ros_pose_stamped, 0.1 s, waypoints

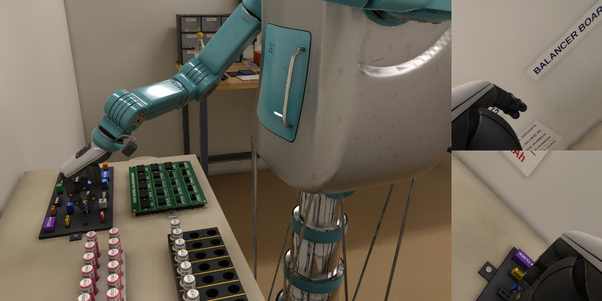R 511 -95 57, -1 0 -100, 100 0 -1, 0, tips 15 39 124, 16 55 125, 6 44 66. L 517 -36 506, 0 0 -100, -100 0 0, 96, tips 15 12 123, 21 -106 124, 4 -106 125. Base. Camera 397 654 476, -23 -89 -39, -97 25 0
right_pose: {position: {x: 0.5114, y: -0.0952, z: 0.0570}, orientation: {x: -0.709, y: -0.706, z: 0.003, w: 0.001}}
right_gripper: {position: 0.0000}
right_thumb: {thumb_x: 0.0149, thumb_y: 0.0393, thumb_z: 0.1242}
right_index: {index_x: 0.0162, index_y: 0.0545, index_z: 0.1253}
right_middle: {middle_x: 0.0061, middle_y: 0.0436, middle_z: 0.0662}
left_pose: {position: {x: 0.5169, y: -0.0362, z: 0.5057}, orientation: {x: -0.707, y: 0.707, z: -0.002, w: 0.000}}
left_gripper: {position: 0.0960}
left_thumb: {thumb_x: 0.0152, thumb_y: 0.0120, thumb_z: 0.1231}
left_index: {index_x: 0.0212, index_y: -0.1057, index_z: 0.1242}
left_middle: {middle_x: 0.0041, middle_y: -0.1062, middle_z: 0.1253}
base: {forward: 0.0000, left: 0.0000, turn_left: 0.000}

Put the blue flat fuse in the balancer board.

right_pose: {position: {x: 0.3916, y: -0.1128, z: 0.0693}, orientation: {x: -0.709, y: -0.705, z: 0.001, w: 0.001}}
right_thumb: {thumb_x: 0.0158, thumb_y: 0.0476, thumb_z: 0.1213}
right_index: {index_x: 0.0180, index_y: 0.0457, index_z: 0.1225}
right_middle: {middle_x: 0.0062, middle_y: 0.0448, middle_z: 0.0631}
left_pose: {position: {x: 0.5161, y: -0.0359, z: 0.5068}, orientation: {x: -0.707, y: 0.707, z: 0.000, w: 0.000}}
